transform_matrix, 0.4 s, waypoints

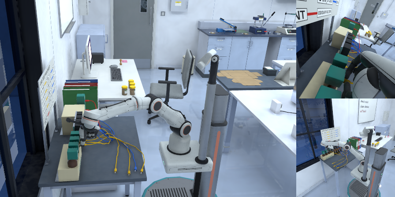R 716 193 144, 25 -3 -97, -12 -99 0, 0, tips 18 53 153, 27 82 157, 9 64 89, -14 61 79, -31 59 71. Base. Camera 558 1735 1109, -14 -91 -40, -99 13 4
matrix: 0.959 -0.123 0.255 0.716 -0.120 -0.992 -0.028 0.193 0.256 -0.004 -0.967 0.144; gripper: 0.000; thumb: 0.018 0.053 0.153; index: 0.027 0.082 0.157; middle: 0.009 0.064 0.089; ring: -0.014 0.061 0.079; little: -0.031 0.059 0.071
base: 0.000 0.000 0.000

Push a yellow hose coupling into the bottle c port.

matrix: 0.962 -0.106 0.253 0.701 -0.103 -0.994 -0.024 0.194 0.254 -0.003 -0.967 0.163; gripper: 0.005; thumb: 0.021 0.048 0.154; index: 0.026 0.086 0.157; middle: 0.009 0.063 0.096; ring: -0.014 0.060 0.081; little: -0.031 0.058 0.073
